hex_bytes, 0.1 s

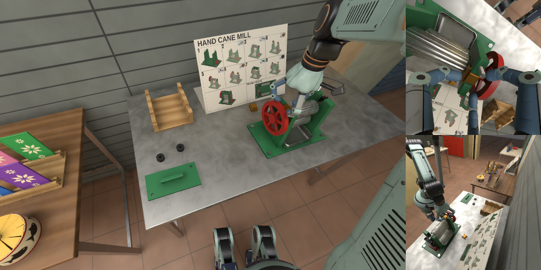R 274 410 401, -6 100 -2, -94 -6 -34, 48, tips 0 -31 132, 28 15 132, -28 16 132. Base. Camera 593, 0 82 57, 100 0 0

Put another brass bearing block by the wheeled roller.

7C97FB7A280B80381CA228007F4800800800800800800800800800800
